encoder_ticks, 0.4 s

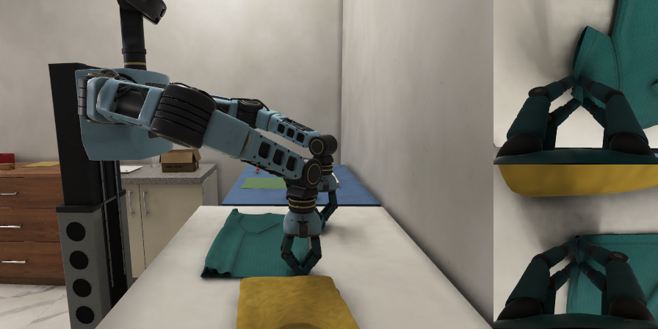R joints 83 39 -110 85 -94 65 47, 506 -208 801, 0 0 -100, -100 0 0, 0, tips 19 -5 132, 19 11 131, -19 12 130, -19 -3 131. L joints 80 15 -104 52 93 -71 38, 585 125 819, 0 0 -100, -100 0 0, 0, tips 19 9 131, 19 -7 132, -19 1 130, -19 17 130. Torso joints 705. Base. Camera 476 -994 1173, -11 98 -17, 99 11 -3
2988,2497,795,3010,981,2783,2583,0,19,-5,132,19,11,131,-19,12,130,-19,-3,131,2960,2216,860,2638,3102,1245,2479,0,19,9,131,19,-7,132,-19,1,130,-19,17,130,705,0,0,2048

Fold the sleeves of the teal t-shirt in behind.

3005,2516,798,3048,973,2793,2601,0,19,26,110,19,-30,100,-19,-27,102,-19,33,98,3016,2292,868,2799,3086,1211,2560,0,18,-20,112,19,34,98,-19,35,99,-19,-22,105,705,0,0,2048
